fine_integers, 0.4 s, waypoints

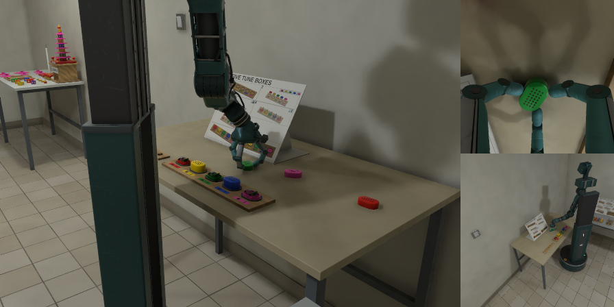R 179 363 6, 0 0 -100, -98 -18 0, 44, tips 0 -34 139, 25 14 137, -24 14 137. Base. Camera 162 -935 495, -2 95 -32, 100 3 0
17920,36338,612,24154,-20047,-21,4391,0,-3377,13874,2506,1447,13679,-2429,1402,13678,0,0,0

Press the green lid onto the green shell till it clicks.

17923,36340,604,24152,-20048,-19,2582,0,-2627,13420,1717,953,13241,-1712,993,13244,0,-2,1
